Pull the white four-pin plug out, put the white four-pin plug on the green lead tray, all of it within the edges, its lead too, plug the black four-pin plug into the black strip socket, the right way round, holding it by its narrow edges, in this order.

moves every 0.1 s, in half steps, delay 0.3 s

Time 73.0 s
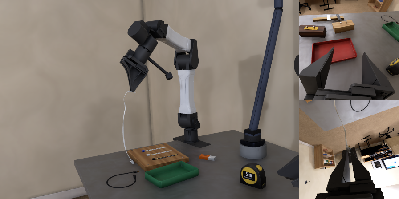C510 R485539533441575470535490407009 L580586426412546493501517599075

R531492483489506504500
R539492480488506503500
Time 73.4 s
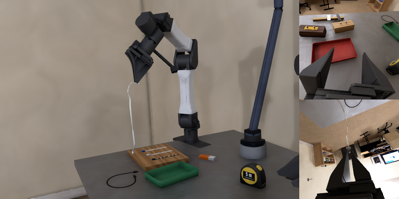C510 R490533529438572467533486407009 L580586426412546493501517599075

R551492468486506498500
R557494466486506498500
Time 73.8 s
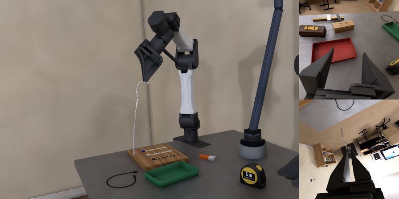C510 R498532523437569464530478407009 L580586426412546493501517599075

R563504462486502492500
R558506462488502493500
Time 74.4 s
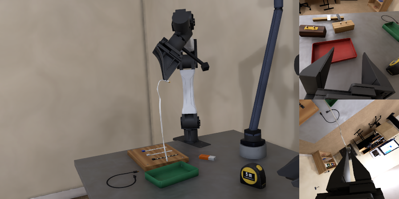C510 R516531512441566454526462411009 L580586426412546493501517599075

R536498477490500493500
R531496479490498493500
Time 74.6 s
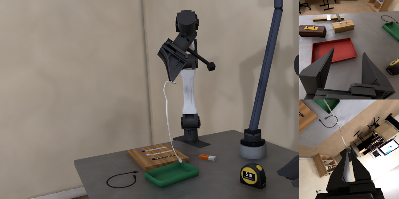C510 R521532509444567452524458412009 L580586426412546493501517599075

R527498479492498492500
R521500483495498491500
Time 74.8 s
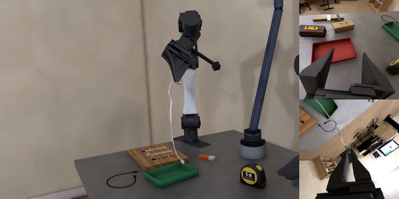C510 R525532507446568450523455414009 L580586426412546493501517599075

R516500483497498492500
R512498488499496493500
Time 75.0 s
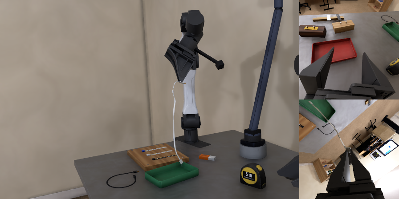C510 R528532505448567448523452415009 L580586426412546493501517599075

R510498491501496494500
hold
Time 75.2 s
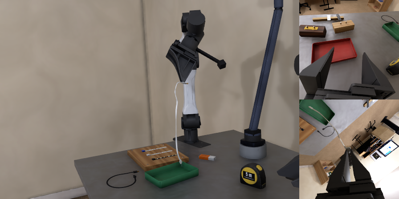C510 R529532504450568447522451416009 L580586426412546493501517599075

hold
R503500499
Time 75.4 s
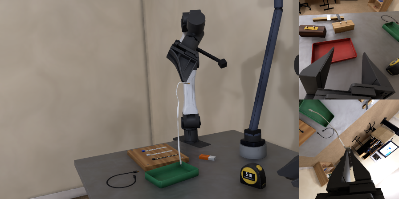C510 R530532503451569446522450416009 L580586426412546493501517599075

hold
hold
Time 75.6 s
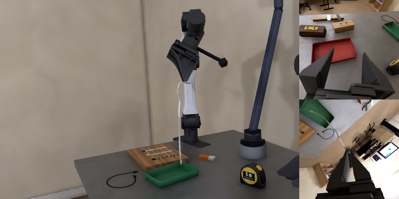C510 R530532503452569446522450416009 L580586426412546493501517599075

hold
hold
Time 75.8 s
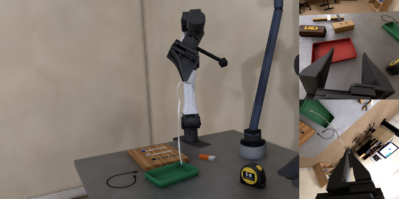C510 R530532503452569446522450416009 L580586426412546493501517599075

hold
hold
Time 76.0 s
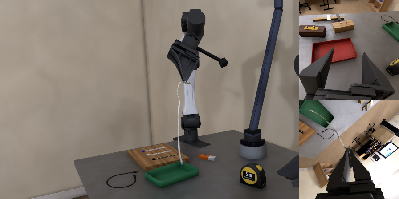C510 R530532503452569446522450416009 L580586426412546493501517599075

hold
hold
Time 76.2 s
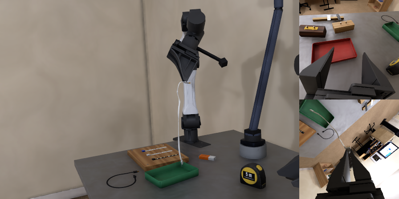C510 R530532503452569446522450416009 L580586426412546493501517599075

R503518499506498496500
R502536501511496494500
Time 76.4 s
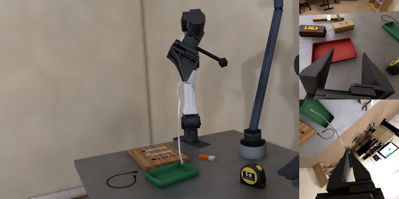C510 R530532503452569446522450416009 L580586426412546493501517599075

R501552503517496492500
R497558501518498493500
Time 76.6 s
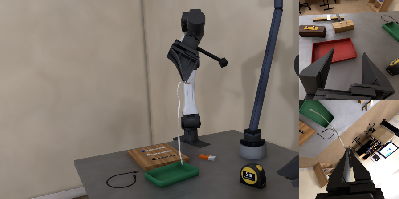C510 R530532503452569446522450416009 L580586426412546493501517599075

R491560500520498494500
R484566502522498494500
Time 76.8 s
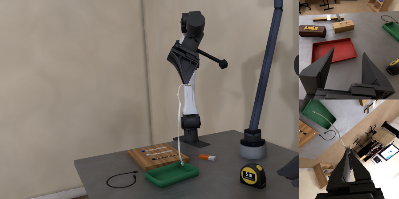C510 R531535503455573448522453415009 L580586426412546493501517599075

R477576503521498496500
R471586501521498496500
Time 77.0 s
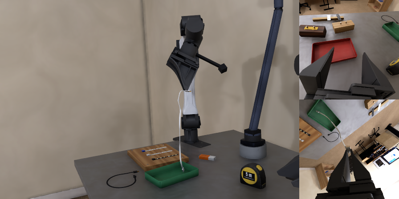C510 R530540503456576452521458412009 L580586426412546493501517599075

R466594498523498497500
R463596495522498494500
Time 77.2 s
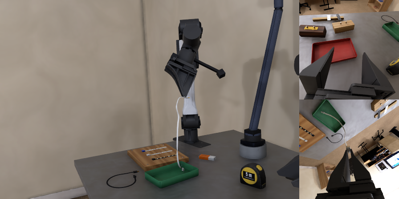C510 R529546504458580458521463409009 L580586426412546493501517599075

R465602495522498494500
R469604497522498494500
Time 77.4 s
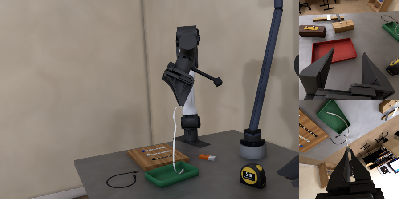C510 R526554504459583463521470407009 L580586426412546493501517599075

R477606498522496494500
R487606501522496494500
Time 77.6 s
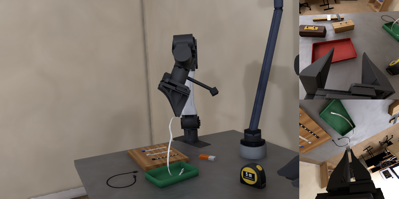C510 R522563504460586469521476405009 L580586426412546493501517599075

R499604506520496494500
R510602513518498495500
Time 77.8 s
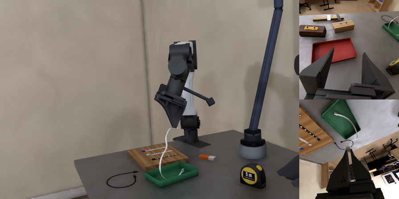C510 R519573503461589475522482404009 L580586426412546493501517599075

R512594516516498494500
R513580515513498495500
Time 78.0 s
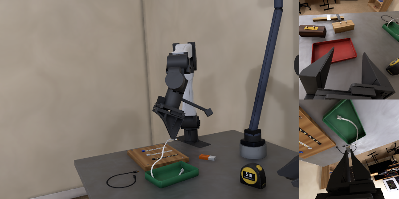C510 R518582503463591481523489403009 L580586426412546493501517599075

R513570510510498498500
R512564512507500499500
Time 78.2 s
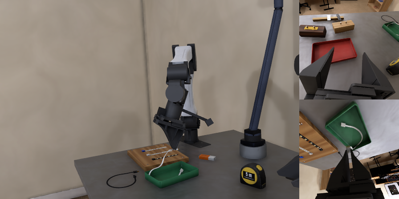C510 R519592505465592485523493403009 L580586426412546493501517599075

R510556513505500498500
R508550512
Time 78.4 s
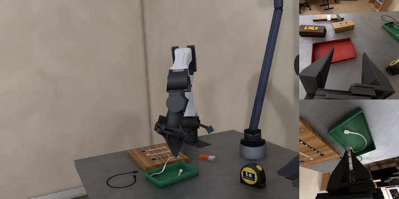C510 R520598506466593488524496403009 L580586426412546493501517599075

R509544510
R508540508
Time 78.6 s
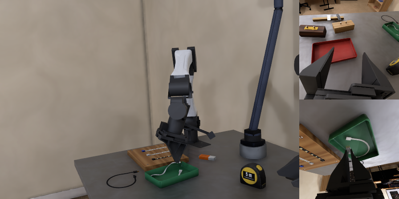C510 R521604507466594490524498403009 L580586426412546493501517599075

R507528505
hold
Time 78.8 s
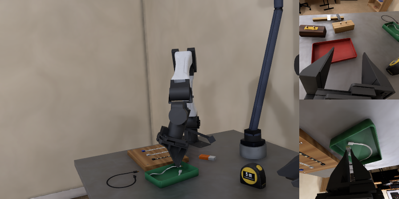C510 R522607508466594490524498403009 L580586426412546493501517599075

hold
R500500500500500500500
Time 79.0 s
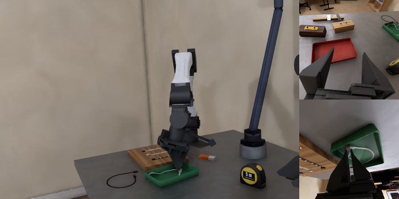C510 R522610508466594490524498403009 L580586426412546493501517599075

hold
hold
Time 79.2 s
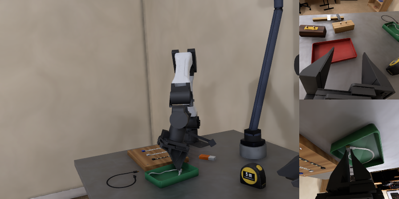C510 R522610508466594490524498403009 L580586426412546493501517599075

hold
R500502500500500500510
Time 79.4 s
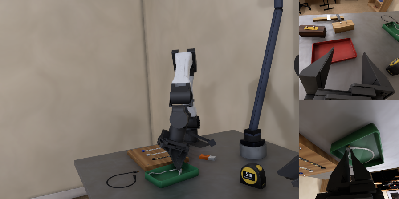C510 R522610508466594490524498403009 L580586426412546493501517599075

R500502500500500500508
R503502499
hold
